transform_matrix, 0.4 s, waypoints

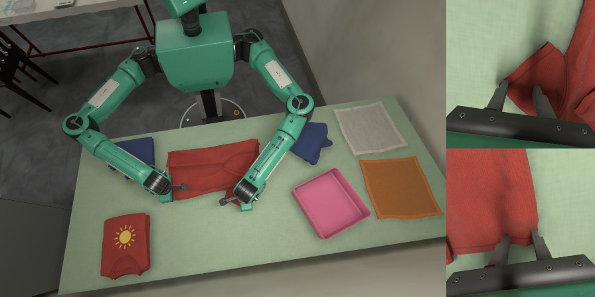R 641 -214 18, 0 0 -100, 100 0 0, 39. L 722 111 17, 0 -1 -100, -100 1 0, 45. Base. Camera 865 58 947, -41 0 -91, 13 99 -6
right matrix: -0.003 1.000 -0.002 0.641 1.000 0.003 -0.002 -0.214 -0.002 -0.002 -1.000 0.018; gripper: 0.039
left matrix: -0.005 -1.000 -0.003 0.722 -1.000 0.005 -0.008 0.111 0.008 0.003 -1.000 0.017; gripper: 0.045
base: 0.000 0.000 0.000

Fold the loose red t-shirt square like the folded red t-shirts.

right matrix: -0.002 1.000 0.000 0.641 1.000 0.002 -0.003 -0.214 -0.003 0.000 -1.000 0.012; gripper: 0.029
left matrix: -0.004 -1.000 0.008 0.721 -1.000 0.004 -0.006 0.111 0.006 -0.008 -1.000 0.013; gripper: 0.033
